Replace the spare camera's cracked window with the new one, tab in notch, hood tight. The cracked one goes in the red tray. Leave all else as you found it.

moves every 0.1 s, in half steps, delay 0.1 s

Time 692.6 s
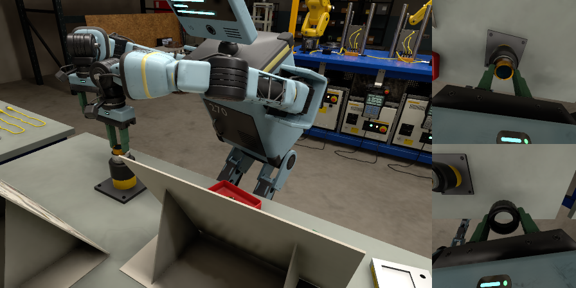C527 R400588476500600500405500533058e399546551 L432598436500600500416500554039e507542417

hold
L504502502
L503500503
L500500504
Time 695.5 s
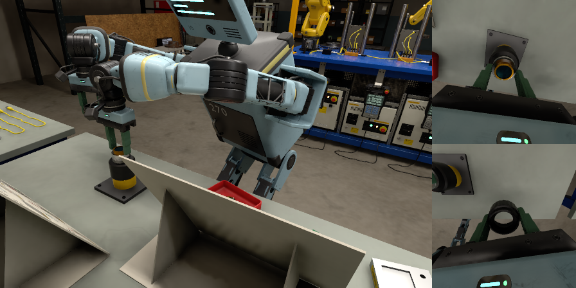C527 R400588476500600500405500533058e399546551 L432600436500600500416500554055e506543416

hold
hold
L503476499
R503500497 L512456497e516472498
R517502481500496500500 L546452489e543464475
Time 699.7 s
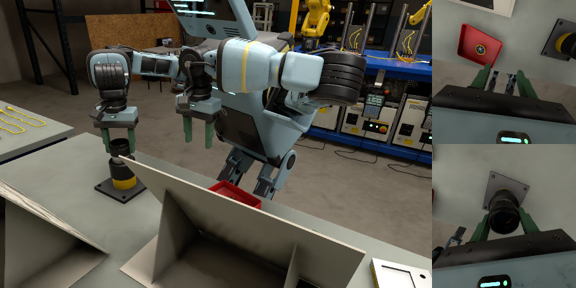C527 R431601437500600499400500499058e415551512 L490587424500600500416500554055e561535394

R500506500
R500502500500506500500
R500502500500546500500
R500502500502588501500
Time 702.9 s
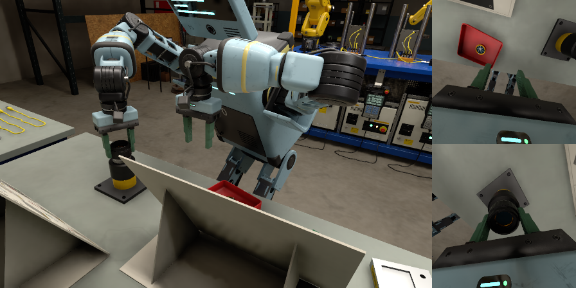C527 R432603437500600499415500448058e428526510 L490587424500600500416500554055e561535394

hold
hold
R498488499500500500511
hold
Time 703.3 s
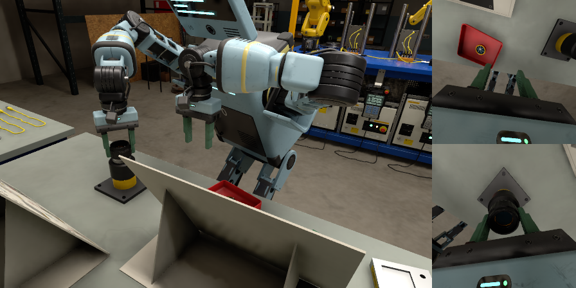C527 R432603437500600499410500456058e429525510 L490587424500600500416500554055e561535394

hold
R500500500
R500500500500492500500
R500500500500452500500
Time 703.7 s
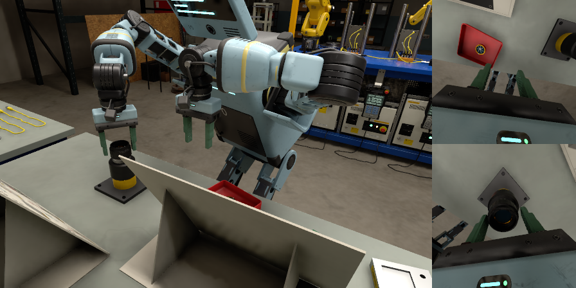C527 R431601437500600499410500457069e429525511 L490587424500600500416500554055e561535394

R502502501500410500500e472530503
R502504501500394500500
R500502500500392500500
R500500500499390502500
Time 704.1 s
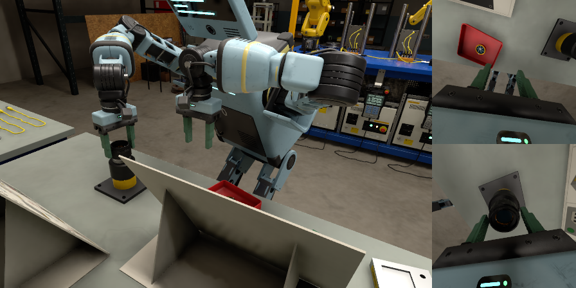C527 R431602437500600499446500416069e425530511 L490587424500600500416500554055e561535394

R500500500499390502500
R500502500500390500500
R500502500500390500500
R500502500500390500500
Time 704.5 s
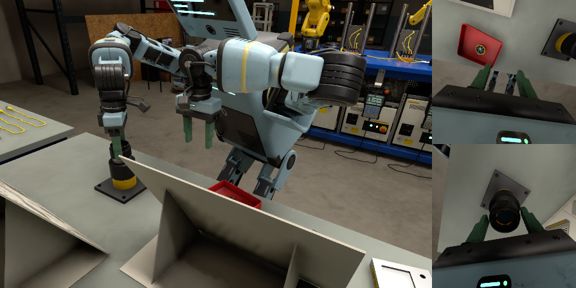C527 R431602437500600500526500404069e421535512 L490587424500600500416500554055e561535394

R500502500500390500500
R501500498498390499500
R500500500497390501500
R500502500499390502500e496510500
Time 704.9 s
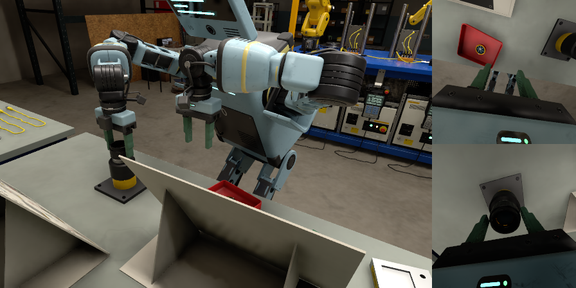C527 R431602437500600500589499455069e418540512 L490587424500600500416500554055e561535394

R500502500500390500500
R501502498500390500500
R500502500500390500500
R500500500500390500500
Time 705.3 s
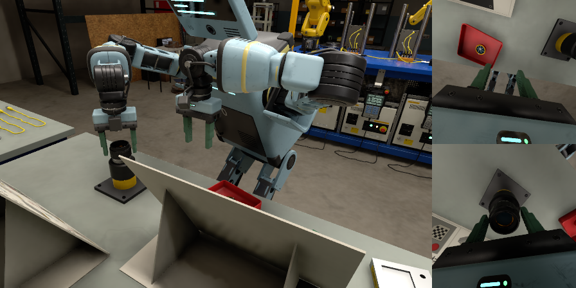C527 R431602437500600500593500536069e417544512 L490587424500600500416500554055e561535394

R500502500500390500500
R500502500498388499500e496510498
R500502500498388499500
R500500500499390502500
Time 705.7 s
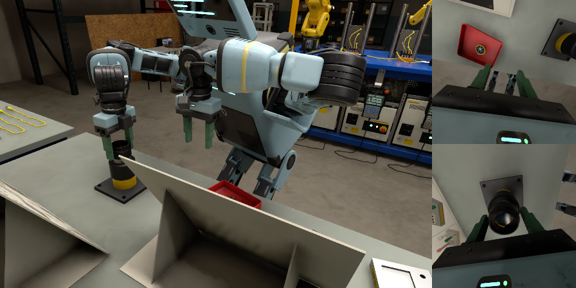C527 R431602437500600500537500593069e416547512 L490587424500600500416500554055e561535394

R500500500499398502500
R500500500500434500500
hold
hold
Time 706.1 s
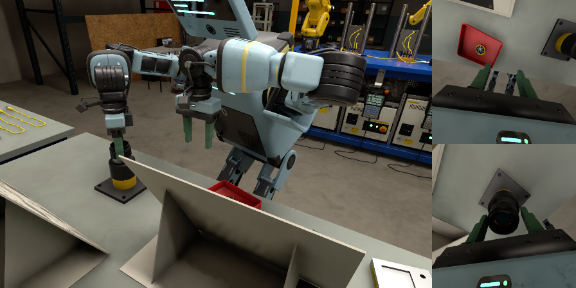C527 R431603437500600499469501595069e415549512 L490587424500600500416500554055e561535394

R500500500500500500460
R500500500500500500460
R500500500500500500460
R499500502500502500490
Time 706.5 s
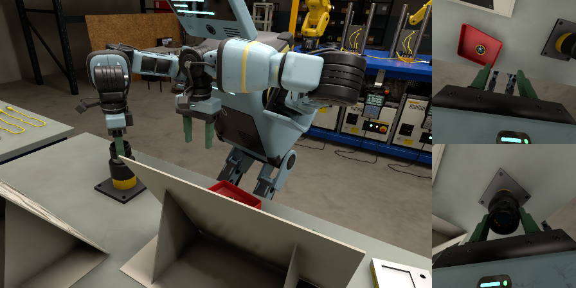C527 R431603436500600499467501594059e415550511 L490587424500600500416500554055e561535394

R499500502500508500490
R499500502500546500490
R499500502500588500500e504482502
R499500502502608501500
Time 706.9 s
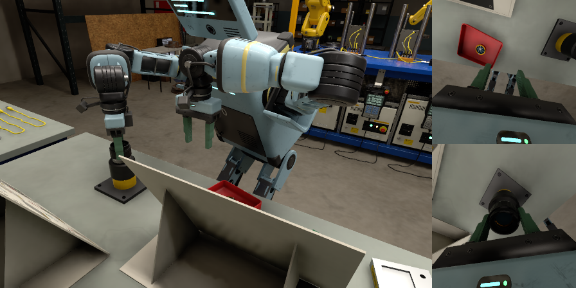C527 R431603436500600499482501598059e415549511 L490587424500600500416500554055e561535394

R499500502503614499500
R499500502501612498500
R499500502503610499500
R499500502503612499500
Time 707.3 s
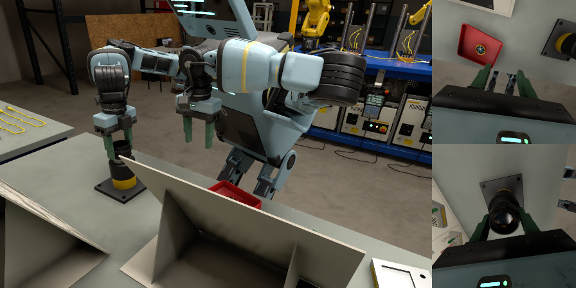C527 R431603436500600499559501581059e416546512 L490587424500600500416500554055e561535394

R499500502501612498500
R497500501501610498500e506482501
R497500501501612498500
R497500501501612498500
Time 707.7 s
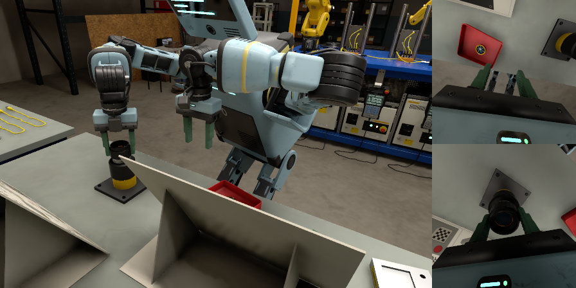C527 R432603436500600499599500511059e417543512 L490587424500600500416500554055e561535394

R497500501501612498500
R497500501501610498500e508482501
R497500501501610498500
R496500500501610498500
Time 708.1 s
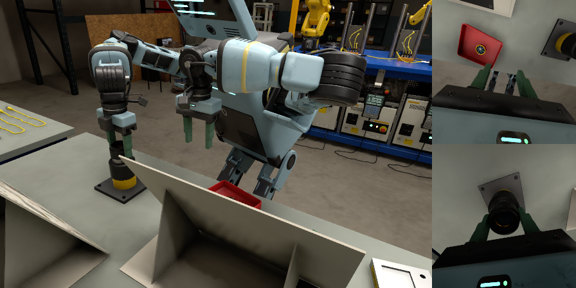C527 R432603436500600499574500433059e419539512 L490587424500600500416500554055e561535394

R496500500500610500500
R495500502500612500500e513474499
R495500502500612500500
R495498502500610500500
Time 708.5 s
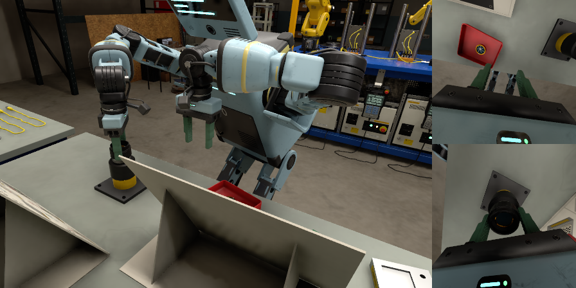C527 R432603436500600500500500400059e421535511 L490587424500600500416500554055e561535394

R495498502500612500500
R495498502502612501500
R495498502502604501500
R495498502500564500500
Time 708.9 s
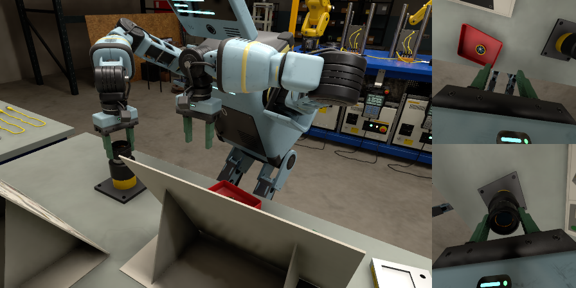C527 R432603436500600499426500433059e425530511 L490587424500600500416500554055e561534394

R495498502500524500500
hold
hold
R495498502500498500510
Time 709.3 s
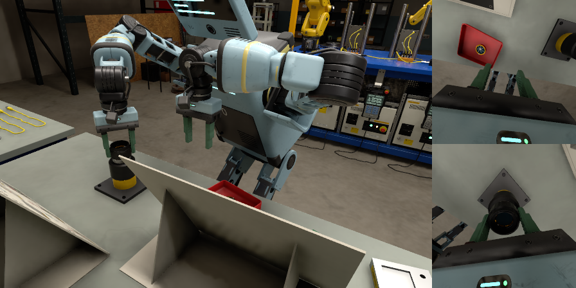C527 R432603436500600499410500457059e426529511 L490587424500600500416500554055e561534394

hold
R497498503
R502500501
R503500499500492500500
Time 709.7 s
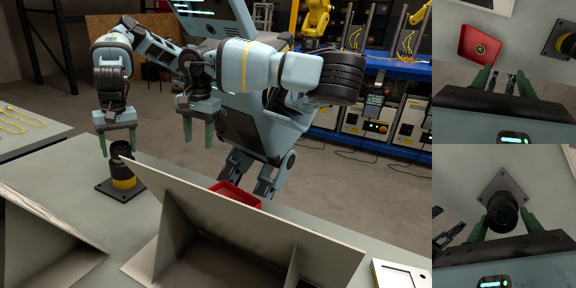C527 R431603437500600499410499456069e426529511 L490587424500600500416500554055e561534394

R503502499502454501500
R500502500502412501500
R499502502500394500500e486518503
R499500502500390500500
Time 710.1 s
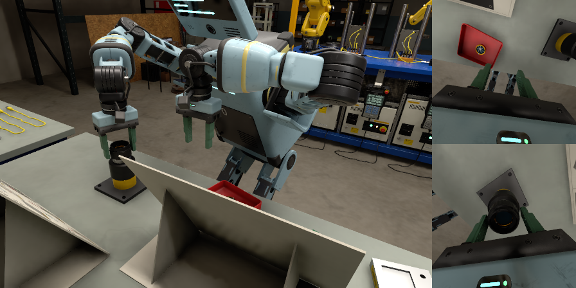C527 R431603437500600500430500429069e424531511 L490587424500600500416500554055e561534394

R500500500500390500500
R501500498500390500500
R500502500500390500500
R500500500498390499500
